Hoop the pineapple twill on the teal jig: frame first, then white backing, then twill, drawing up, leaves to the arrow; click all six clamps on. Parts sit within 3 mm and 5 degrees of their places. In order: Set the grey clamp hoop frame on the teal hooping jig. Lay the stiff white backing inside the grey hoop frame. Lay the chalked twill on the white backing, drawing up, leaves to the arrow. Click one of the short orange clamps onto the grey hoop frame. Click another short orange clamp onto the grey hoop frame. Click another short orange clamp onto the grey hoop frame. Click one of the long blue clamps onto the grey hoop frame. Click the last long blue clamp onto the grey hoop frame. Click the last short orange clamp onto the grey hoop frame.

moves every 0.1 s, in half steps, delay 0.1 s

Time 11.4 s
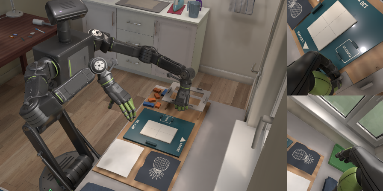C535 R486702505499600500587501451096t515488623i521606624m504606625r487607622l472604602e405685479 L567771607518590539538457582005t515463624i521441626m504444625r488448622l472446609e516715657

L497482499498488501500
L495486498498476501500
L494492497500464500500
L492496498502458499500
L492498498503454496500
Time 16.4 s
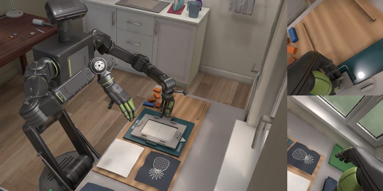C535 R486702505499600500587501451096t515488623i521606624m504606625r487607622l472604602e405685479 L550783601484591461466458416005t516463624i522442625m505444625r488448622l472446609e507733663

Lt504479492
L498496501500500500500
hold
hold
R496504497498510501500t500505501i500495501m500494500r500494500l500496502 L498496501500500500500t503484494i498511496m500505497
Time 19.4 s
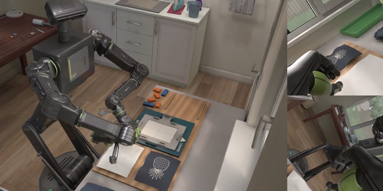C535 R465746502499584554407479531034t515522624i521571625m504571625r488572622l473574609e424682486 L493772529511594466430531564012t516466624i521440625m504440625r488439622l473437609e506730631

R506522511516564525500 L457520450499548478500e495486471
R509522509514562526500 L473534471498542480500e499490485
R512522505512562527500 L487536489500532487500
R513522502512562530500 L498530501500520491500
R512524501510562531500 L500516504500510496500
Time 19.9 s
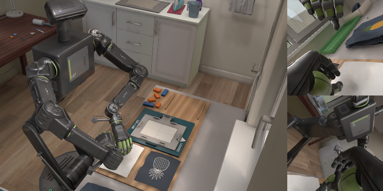C535 R469753503514578561449453572034t515522624i521571625m504571625r488572622l473574609e418692483 L485779518515591461466541585012t516466624i521440625m504440625r488439622l473437609e505728625

R512526498508562532500
R512526493506560533500
R511530492507558535500
R512544493506556533500e462524493
R512560493505550529500
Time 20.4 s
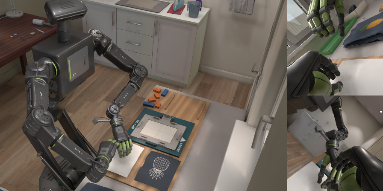C535 R473762501522580556512441580034t515522624i521571625m504571625r488572622l473574609e407697480 L485781519515591461469542586012t516466624i521440625m504440625r488439622l473437609e505729625

R507572496501530518500
R503576501498512505500
R502560504
R497538504
R497516504
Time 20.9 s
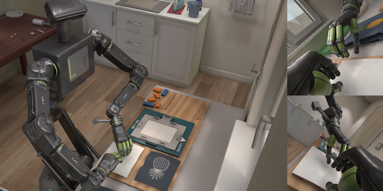C535 R474780500524582553534442574034t515522624i521571625m504571625r488572622l473574609e407707481 L485781519514591461469542585012t516466624i521440625m504440625r488439622l473437609e505729626

hold
hold
hold
hold
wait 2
R498494505 L501498502
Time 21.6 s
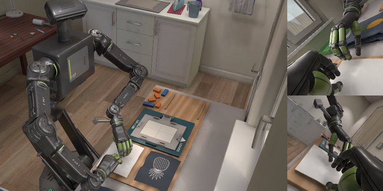C535 R474782500524582552534443575034t515522624i521571625m504571625r488572622l473574609e408709482 L485781519515591461469542585012t516466624i521440625m504440625r488439622l473437609e505729626

hold
hold
hold
R499508503 L499510503
R501516502501498502500 L498522501
R502510504 L498524501
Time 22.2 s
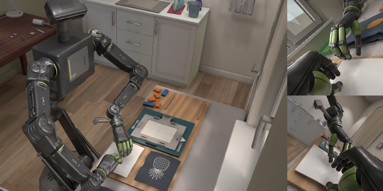C535 R474782500524582552534443575034t515522624i521571625m504571625r488572622l473574609e408709482 L485782519515591461469542585012t516466624i521440625m504440625r488439622l473437609e505730626

L499518503
L499516503
L499512503
L499506503
hold
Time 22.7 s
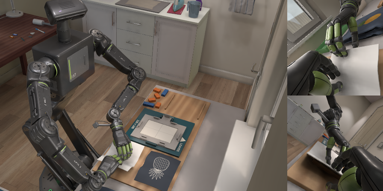C535 R474784501523582553533442575034t515522624i521571625m504571625r488572622l473574609e409711483 L485787518515591461469542585011t515466624i521440625m504440625r488439622l473437609e503733626

Lt499501501
Li501500500
R500498504 Lt499502501
R506500515
R510500527
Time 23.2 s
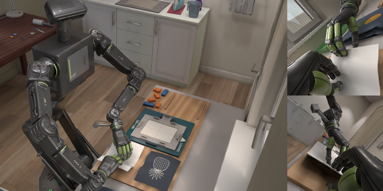C535 R475784501523582553533442575034t515522624i521571625m504571625r488572622l473574609e410711483 L485787518515591461469542585010t516465624i521440625m504440625r488439622l473437609e502733626

R512498530 Lt499503500
R511496528
R505498518 Lt499504501
R502498508
R501498506m500504501 Lt498505501i500498501
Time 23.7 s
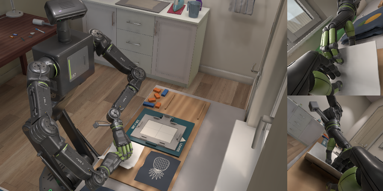C535 R477784506523582553534443575032t515522624i521571625m504568624r488572622l473574609e410711483 L485787519515591461469542585009t516464624i521441625m504440625r488439622l473437609e502733626

Rm500505502 Lt498506501
Rt500505500i500495500m500498502r500495500l500495500 L498502501i500497501
R501494506m500498501 L496490502t498507502
R502490508t500505500i500495500m500496500r500495500l500495500 L498474505i501496501e512480498
R501488506t500504500i500495500m500495500r500495500l500495500 L506458519500500500500t499503501e524470510
R499488507t500504500i500495500r500495500l500495500 L514452534t501497499
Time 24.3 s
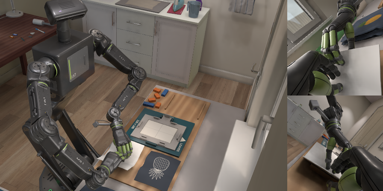C535 R478783507523582553534442574023t515527624i521567625m504564625r488567622l473569609e409710482 L485785519514591461469542585016t514470625i521440626m504440625r488439622l473437609e504732626

R498488505t500504500i500495500m500495500r500494500l500495500 L514462534i500501500
R500490504t500504500i500495500m500495500r500494500l500495500 L510474527t501497499
Rt500504500i500495500m500495500r500494500l500495500 L505486513i499501499
Rt500504500i500495500m500495500r500494500l500495500
Rt500504500i500494500m500495500r500494500l500495500
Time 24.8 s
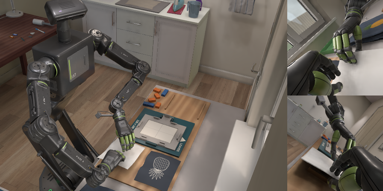C535 R478781508523582553533443575010t515533624i521559626m504557625r488558622l472561609e409709482 L488776525514591461469542585013t515467624i521440626m504440625r488439622l473437609e509726632

Rt500504500i500494500m500495500r500495500l500495500 L499498503
Rt500505500i500495500l500495500
Rt500502500m500499500r500497500l500496500
Rt500506498i500496498m500498499r500496500l500494500
Rt501512495i499493496m500497497
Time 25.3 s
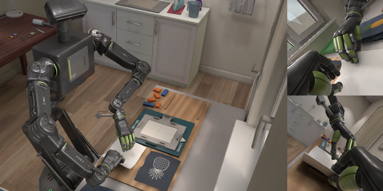C535 R478781508523582553533442575000t515537625i521553626m504552626r487551622l472553609e409709482 L488776525514591461469542585013t515467624i521439625m504440625r488439622l473437609e509726632

R499494503t501517493i499491496m500496497 L500496504
R499480503i499491496r501496498 L505490513
R500462504i499489496m500496498 L511482528
R505438518t501514495e487458489 L521472548503502501500e524468540
R511422533r500498499 L529464562e529456555
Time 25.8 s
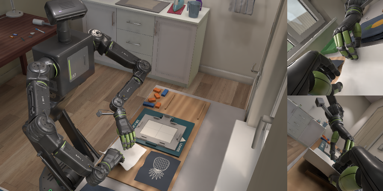C535 R478777508523582553533442575000t516540624i521553626m504551625r488548622l472548609e407706481 L489775528514591461469542585013t515467624i521439625m504440625r488439622l473437609e510725635

R518412547 L540466574503502501500e527456572
R521408555500502500500 L546474582504502503500e522458583
R521406555500508500500 L553482585504502503500e514460590
R520406553500512500500 L556492583505502502500e507460589
R518404550500518500500 L556496583505502502500e501458586
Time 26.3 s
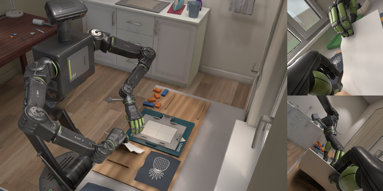C535 R483754520524582552536443574000t516539624i520552626m504550624r487547622l472548609e402692478 L501767548512592463470539587013t515467624i521439625m504440625r488439622l473437609e517714656

R519404549502524499500 L556496583503502501500e494460585
R525414550500530500500 L555496584503504501500
R531426549500534500500 L556496583505502502500
R541452546499536503500m500497499 L558498582505502502500
R552476542499536503500 L558498582505502502500
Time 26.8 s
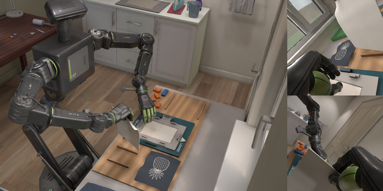C535 R491731533535582544553443563000t516539624i520552626m504550624r487547622l472548609e395680478 L516767571511594467472535589013t515467624i521439625m504440625r488439622l473437609e514703680

R559492541499536503500 L556498583
R561500537498538505500 L556496583503502501500
R561504537498538505500 L554496582505504502500
R559504538497536504500 L554496580505502502500
R552502533499532503500 L549496569
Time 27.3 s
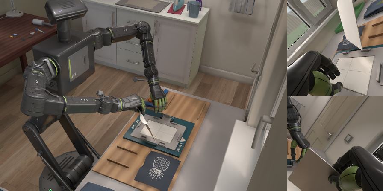C535 R507728543544585529574447541000t516539624i520552626m504550625r487547622l472548609e408674481 L532766594509595470473532591013t515467624i521439625m504440625r488439622l473437609e508690694

R542502527499528503500 L539496561503502501500e492462507
R541502526499526503500t500515494m501498499 L537496555504502500500e491482509
R550502530497530504500 L538496557505502502500e487498518
R557502535497534504500 L537498560e487504518
R562500539497536504500 L531498549503500501500e490504515
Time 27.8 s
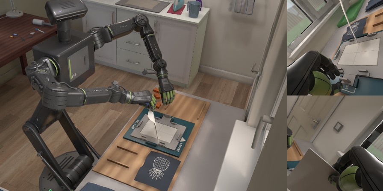C535 R521730551547587515585451519000t515539624i520552626m504551625r487547622l472548609e426672490 L545766611508596472475529592013t515467624i521439625m504440625r488439622l473437609e505682698

R561504537498538505500 L519498531e492506511
R560502536498538505500 L508498514e499508503
R557502535498536505500 Le500500500
R555502534497534504500 L496496497
R548502531497530504500
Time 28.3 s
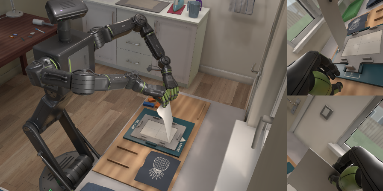C535 R539731561544590497589456489000t515539624i520552626m504551625r487547622l472548609e449670510 L550766619507596473474528593013t515467624i521439625m504440625r488439622l473437609e503683701

R535500522499524503500
R521498514500516500500
R510498506
R500498500
hold
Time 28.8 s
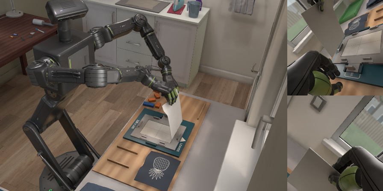C535 R548732567540591488587458473000t515539624i520552626m504551625r487547622l472548609e458672524 L550766619507596473474528593013t515467624i521439625m504440625r488439622l473437609e503683701

hold
hold
hold
hold
R494498497 L496496497
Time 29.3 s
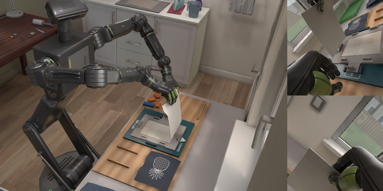C535 R548732566541591488587458473000t515539624i520552626m504551625r487547622l472548609e458673524 L550766619507596473475528593013t515467624i521439625m504440625r488439622l473437609e503683701

hold
hold
hold
hold
R502508495496498502500
R506520490493498504500
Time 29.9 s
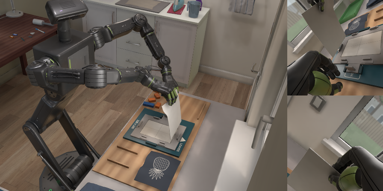C535 R548732566541591488587458473000t515539624i520552626m504551625r487547622l472548609e458673524 L550766619507596473475528593013t515467624i521439625m504440625r488439622l473437609e503683701

R508526489495496503500t499514495i500488495m500498500r501497499
R506524490496496502500e505530497
R499526494496498500500e504534495
R488526499
R466528514498500496500t499515494i497490496
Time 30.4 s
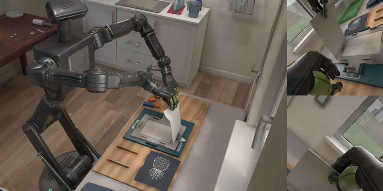C535 R550739564539591485588459478000t515539624i523551625m504551626r487548622l472548609e459678523 L550766619507596473474528593013t515467624i521439625m504440625r488439622l473437609e503683701

R444532523
R434538529500500496500e503518501
R434544529497500495500e506528506 L496498497
R438552529497500495500e505558502 L499498485500504500500e509512491
R444558526497500495500e503570501 L500500466497508499500e513522486
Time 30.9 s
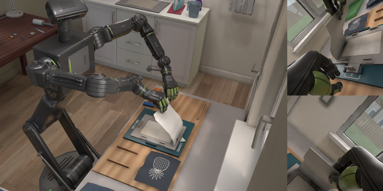C535 R536749570542589483587455479000t515539624i520552626m504551626r488547622l472548609e459684522 L550766619507596473474528593013t515467624i521439625m504440625r488439622l473437609e503683701

R450560520497500495500e499576503 L502504444493512499500e523530472
R453562518498500496500e493590504 L502508428490516499500e529538457
R462560514500502496500e488586504 L504506414489518497500e534540445
R468560513500500496500e486580508 L504506407487518498500
R473558512498500496500e482576510 L502506410488518499500
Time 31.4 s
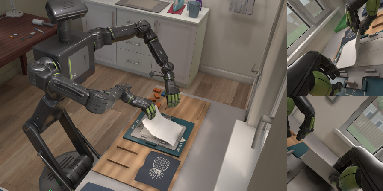C535 R523766576546587482584451479000t515539624i520552626m504551626r488547622l472548609e458706522 L551768602504594466487534593013t515467624i521439625m504440625r488439622l473437609e510691692

R477556508498500496500e481570510 L502506424490516499500
R481544506498500496500e480558509 L502504444492512498500
R485532506t500514495i500488495m500498499e486540508 L499502464495508498500
R492516502 L499498482
hold
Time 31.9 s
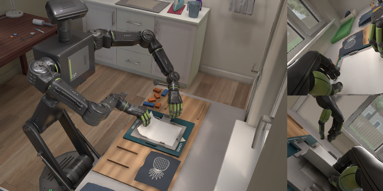C535 R518780578548585480583448480000t515539624i520552626m504551626r488547622l472548609e453723524 L552770584500591458499542591013t515467624i521439625m504440625r488439622l473437609e516699677

hold
hold
hold
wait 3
R500498500500502500500 L489502492
R502498499500504500500 L482508483
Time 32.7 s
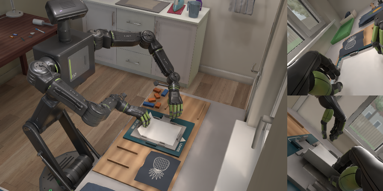C535 R518781578548585480583448480000t515539624i521552626m504550626r488547622l472548609e453723524 L552770583500591458499542591013t515467624i521439625m504440625r488439622l473437609e516699677

R499498498500504500500 L473514471
R497498499 L467520463
L465524464
L470528471
L483526484
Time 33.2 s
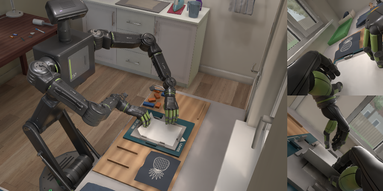C535 R518781578548585479583448478000t515539624i521552626m504550626r488547622l472548609e453724525 L546775576500591458499542591013t515467624i521439625m504440625r488439622l473437609e516703673

L493522495
L497518499
L497514499
L496508500
hold
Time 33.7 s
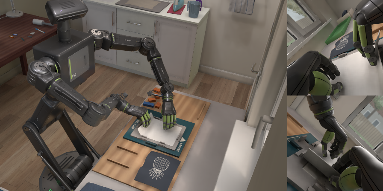C535 R518781578548585479583448478000t515539624i521552626m504550626r488547622l472548609e453724525 L544781574500591458499542591012t515467624i521439625m504440625r488439622l473437609e516708671

hold
L497500499
Rt500511496i499492497r500498499 Lt501502501
Rt500504499i500497499m500499500r500499500
Rt500499500i500501500m500501500r500501500l500501500
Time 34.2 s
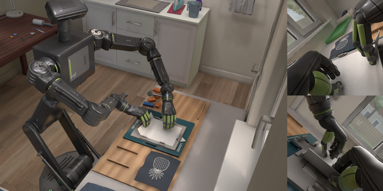C535 R518781578548585479583448478000t515539624i521552626m504550626r487547622l472548609e453724525 L544782574500591458499542591011t515465624i521439625m504440625r488439622l473437609e516708671

Rt500497500i500503500m500503500r500504500l500504500
Rt500495500i500505500m500506500r499507501l500505500 Lt501503501
Rt499490500i500515501m500512500r500515500l499515501
Rt500492500i500509500r500514500l500512500
Rt500498500r501508499l500507500
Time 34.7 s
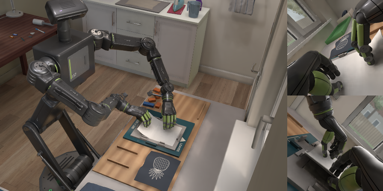C535 R518781578548585479583448478010t515532624i521559626m504557626r487555623l472556610e453724525 L544782574500591458499542591011t515466624i521439625m504440625r488439622l473437609e516708671

Rl501504499 Lt501504500
hold
Lt501504501
R496496500
R494494501
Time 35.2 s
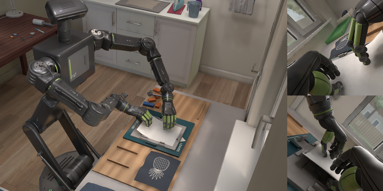C535 R518781578548585479583448478018t515530624i521564626m504563626r488563622l472565609e453724525 L544782574500591458499542591012t515466624i521439625m504440625r488439622l473437609e516708671

R492492502
R488490504
R481484508
R475478509 Lt500504501
R473476510
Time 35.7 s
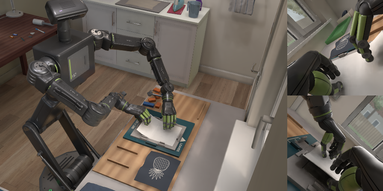C535 R516779579548585479583448478018t515530624i521564626m504563626r488563622l472565609e453723525 L544781574500591458499542591012t515466624i521439625m504440625r488439622l473437609e516708671

R476474511
R485482506 Lt501505501
Re505492502
hold
hold
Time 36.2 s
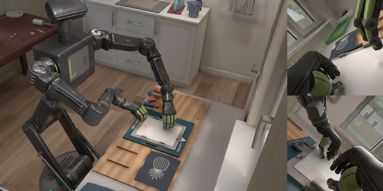C535 R511774581548585479583448478018t515530624i521564626m504563626r488563622l472565609e453722525 L544781574500591458499542591012t515466624i521439625m504440625r488439622l473437609e516708671

hold
hold
hold
R498498501
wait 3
L496486500
